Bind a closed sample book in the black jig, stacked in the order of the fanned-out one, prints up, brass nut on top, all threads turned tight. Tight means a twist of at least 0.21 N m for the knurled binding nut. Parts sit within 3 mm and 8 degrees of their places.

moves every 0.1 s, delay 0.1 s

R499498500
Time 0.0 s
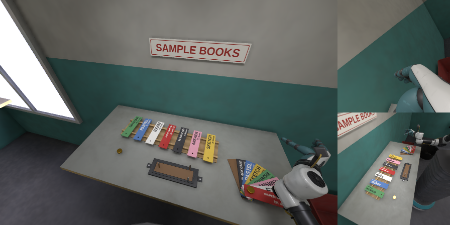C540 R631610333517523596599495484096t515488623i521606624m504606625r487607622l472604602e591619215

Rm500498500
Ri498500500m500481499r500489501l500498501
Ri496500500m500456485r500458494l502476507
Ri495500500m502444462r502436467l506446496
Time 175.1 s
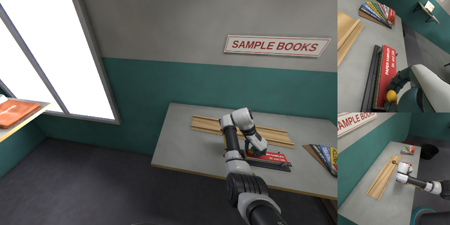C541 R602648347500600500589500454023t515527624i524566625m507566625r490543556l478542551e552608285

R498499498500445500500i500503500
R499498498500445500500t500497500i500501500m500501500r500499502l500499501
R499498499500444499500t500499500r500497503l501497503
R499498499500443500500t501500500r500498506l501498505
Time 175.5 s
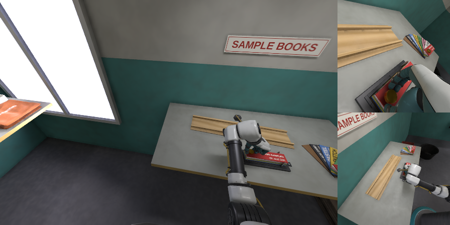C540 R602648347500600500596501526030t514524624i524569625m507570626r490542557l478541551e552622270

R499499499500444500500r500499504
R499499499500445500500i500501500r500500503
R499499499500444500500r500500502l500501503
R499498499500444501500r500500502
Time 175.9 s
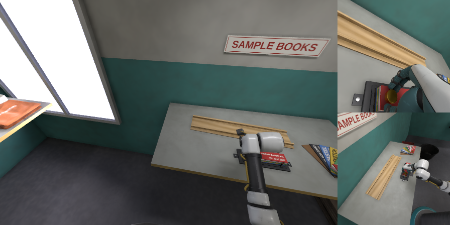C540 R602648347501600499551500586030t515524624i524569625m507570625r490540562l479539556e563627256

R500499499500445501500r500500502l500500503
R500499499500444501500r500500502
R500498499500444501500r500500502
R500498499499445501500r500500502
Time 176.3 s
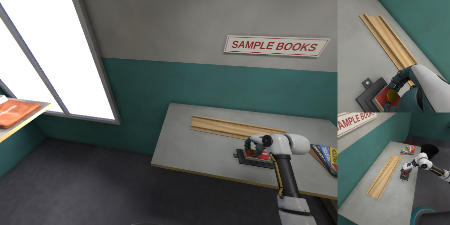C540 R601649347501600500477501597030t515524624i524570625m507570625r490540564l478539559e581621251

R500498500499446501500
R500498500500447501500
R500498500500450501500
R499498499500455501500
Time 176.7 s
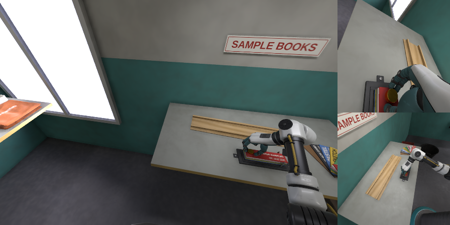C540 R602649347501600500418500557030t515524624i524570625m507569625r490540566l478539559e586610264

R498498499500462500500
R498498499500470500500
R498498498500483499500
hold
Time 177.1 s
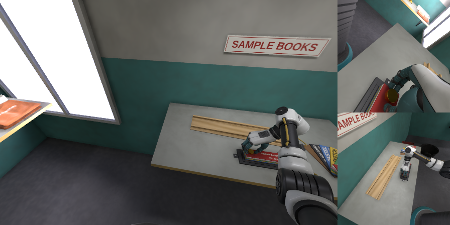C541 R602648347499600500401499512030t515524624i524570625m507569625r490540566l478539559e583596281

hold
hold
R499498499
hold
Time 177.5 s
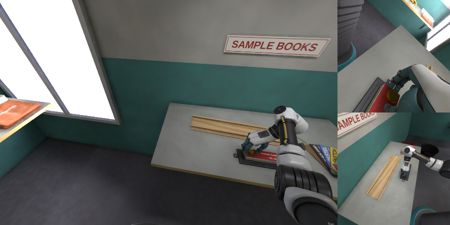C540 R602648347500600500400500510030t515524624i524570625m507569625r490540566l478539559e582594283

R498499500
R498500499500500500500
R498500499
hold
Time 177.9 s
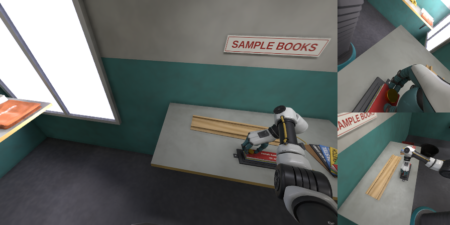C540 R602649347500600500400500510030t515524624i524569625m507569625r490540566l478539559e582594284

Rm499501500
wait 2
Rt500504500i500496500m500496500
hold
Rm501495500
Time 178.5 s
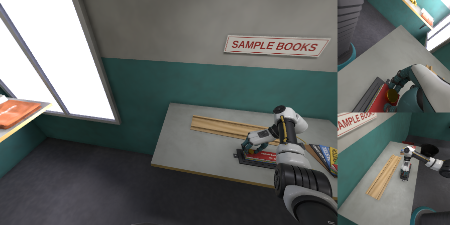C540 R602649347500600500400500510028t515525624i524568625m506568625r490540566l478539559e582593284

Rt499505500i500496500m500495500
Ri500501500m501500500
Rt499502500m500501500
Rt501511497i499495499m500495498r500500499
Rt502522492i498488497m499487495r500500497l501500498
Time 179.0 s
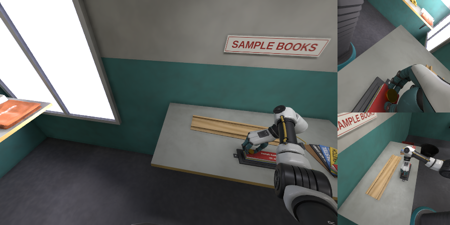C540 R602648347500600500400500510024t515528625i524568625m507566625r490540566l478539559e582593284

Rt504533485i498482494m499481492
Rt503532486m499483492r500500497l501500497
Rt503533486i498483494r500500497
Rt503532486m499484493l500500498
R498500497500503500500r500500497l500500498
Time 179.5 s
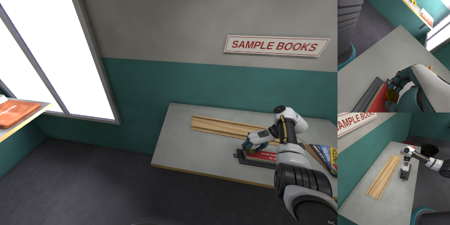C540 R602649347500600500400500510019t516530624i525565625m506563625r490540562l479539556e582593284

R498500497500510500500
R498501497500519500500r500500497l500501498
R498501497500529500500
R498500498500536500500r500501498l500501498
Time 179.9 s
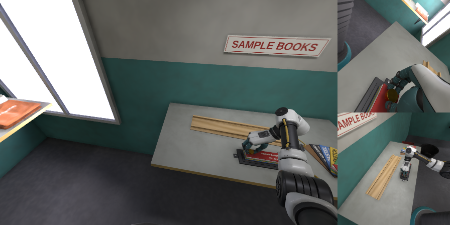C540 R602649347500600500402500522018t514531624i525564625m505563625r491540559l479540554e583599279

R498500498500539500500
R498500498500540500500
R498500498500540500500t508532486r499501499l500501499
R498500499501540500500
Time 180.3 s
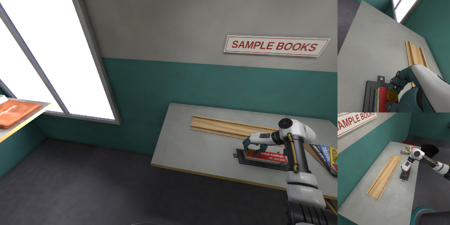C540 R602649347501600500425501566018t512531624i525564625m505563625r491541557l478541552e586611263

R498500499501540500500
R497500499501540500500r500502499
R497500499500540500500
R497500499500539500500
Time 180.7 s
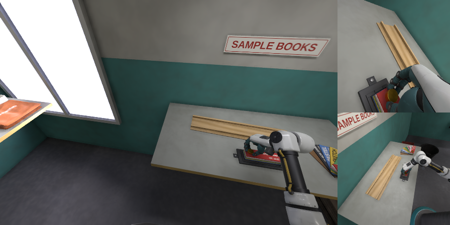C540 R602649347500600500469500595018t512531624i525563625m505563625r490542556l478542552e584619252

R498500499500540500500t509532486i496484495m500483492
R498499499501540500500
R498499500500540500500
R498500500500540500500
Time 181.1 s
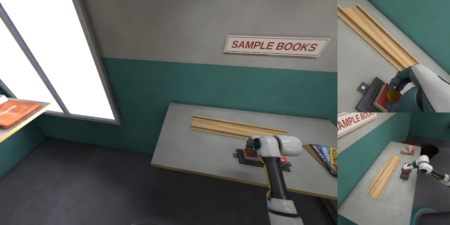C540 R601649347500600500521500598018t513531624i524564625m505563625r490543556l478542551e573625251

R498500500500540500500
R498500499500539499500t509533486i497483494
R498500499500539499500
R498499500500540500500
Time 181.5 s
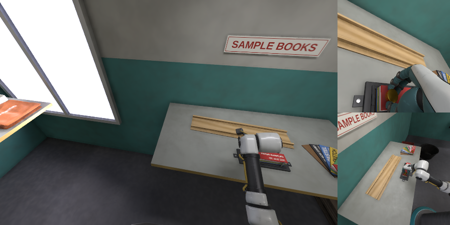C540 R601649347500600500568500573018t513531624i524564625m505563625r490543556l478542551e561627257

R498499500500540500500
R498500500499540500500
R499500500499540500500
R499500499500540500500
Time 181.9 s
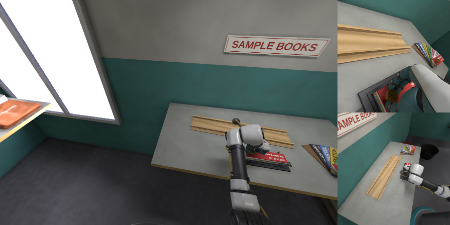C540 R601649347500600500596500528018t514531624i524564625m505563625r490543556l478542551e553624267

R499500499500540500500
R499500499500540500500
R499500499499540500500
R499500499499539500500
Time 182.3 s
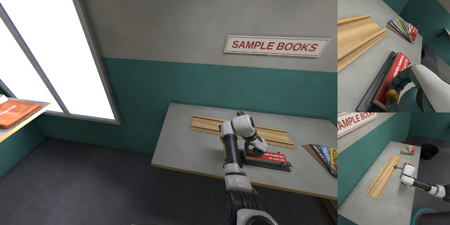C540 R602649347500600501597500476018t513530624i524564625m505563625r490543556l478542551e551616278

R499500499500534500500
R499500498500526500500t510533485
R499500498500515500500
hold
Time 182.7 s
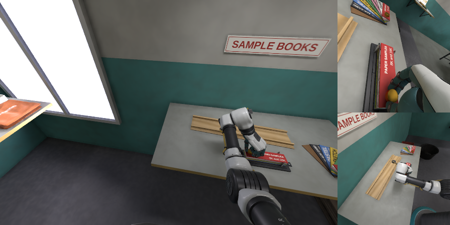C540 R602649347500600500577500436018t513531624i524564625m505563625r490543556l478542551e553605288

hold
R499499498500496500500t509528489i497485495m501486494
R499499498500489500500t504512497i499494498m501494498
R499499498500476500500t499499500i500501500m500501500
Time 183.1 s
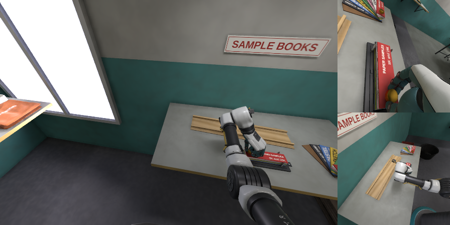C541 R601649347500600500575500434018t514530624i524564625m505563625r490543556l478542551e553604289

R499499498500464500500t498498500i500502500m499503500
R499499498500456500500t498496500i500504500m499505500
R499498499500454500500t499495500i500505500m500506500r500498504l500499501
R499498499500455500500t501496500m501503500r500499503l501497503
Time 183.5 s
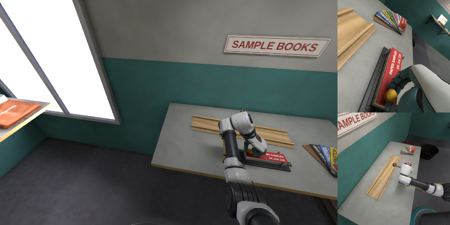C540 R601649347500600500596500471024t513527624i523567625m505566625r490543556l478542551e551615279

R499498499500456500500t501498500i500503500r500498507l501498505
R499497498500461499500t501500500m501500500l500499503
R499497499500467499500r500500504l500500502
R499497499500480500500i500498500r500500502l500500502
